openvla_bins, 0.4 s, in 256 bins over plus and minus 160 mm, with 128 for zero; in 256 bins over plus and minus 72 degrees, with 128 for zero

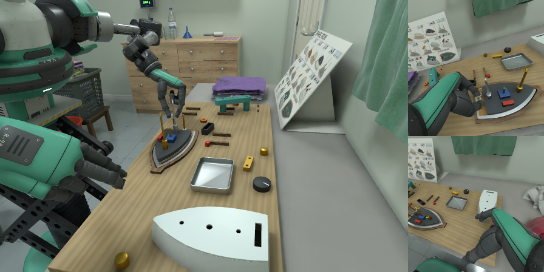R -183 51 361, -1 42 91, 97 23 -10, 96, tips 15 -9 124, 23 102 126, 7 103 125, -10 40 66, -21 39 60. L -91 -68 702, 4 99 12, -100 3 5, 1, tips 16 -34 124, 16 -57 125, 7 -44 66, -10 -42 59, -21 -41 54. Base. Camera 364, -4 -88 -48

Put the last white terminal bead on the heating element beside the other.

128 128 128 128 128 128 255 128 128 128 128 128 128 128 128 128 128 128 128 128 128 128 129 150 141 128 128 128 0 128 128 128 128 128 128 128 128 128 128 128 128 128 128 128 128 128 128
